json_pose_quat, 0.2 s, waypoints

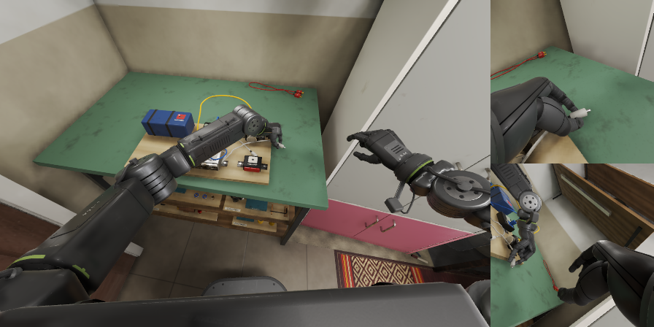R 429 -299 180, 69 11 -72, 60 46 65, 19, tips 13 18 104, 13 61 106, 5 37 62, -8 33 55, -18 33 50. L 579 -150 34, -20 -36 -91, -87 50 0, 2, tips 13 -29 104, 14 -49 105, 5 -38 53, -8 -34 48, -18 -35 43. Base. Head -3 53. Camera 127 -6 532, 60 -3 -80, -5 -100 0
{"right": {"position": [0.429, -0.299, 0.180], "rotation": [0.293, 0.462, 0.803, 0.235], "gripper": 0.019, "thumb": [0.013, 0.018, 0.104], "index": [0.013, 0.061, 0.106], "middle": [0.005, 0.037, 0.062], "ring": [-0.008, 0.033, 0.055], "little": [-0.018, 0.033, 0.050]}, "left": {"position": [0.579, -0.150, 0.034], "rotation": [0.183, 0.489, -0.846, 0.109], "gripper": 0.002, "thumb": [0.013, -0.029, 0.104], "index": [0.014, -0.049, 0.105], "middle": [0.005, -0.038, 0.053], "ring": [-0.008, -0.034, 0.048], "little": [-0.018, -0.035, 0.043]}, "base": [0.000, 0.000, 0.000], "head": [-0.049, 0.928]}

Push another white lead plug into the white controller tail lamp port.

{"right": {"rotation": [0.294, 0.462, 0.803, 0.235], "thumb": [0.013, 0.017, 0.105], "ring": [-0.008, 0.034, 0.055]}, "left": {"position": [0.569, -0.134, 0.075], "rotation": [0.117, 0.460, -0.876, 0.089], "gripper": 0.000, "thumb": [0.015, -0.039, 0.100], "index": [0.015, -0.039, 0.102], "ring": [-0.009, -0.034, 0.048]}, "head": [-0.046, 0.928]}
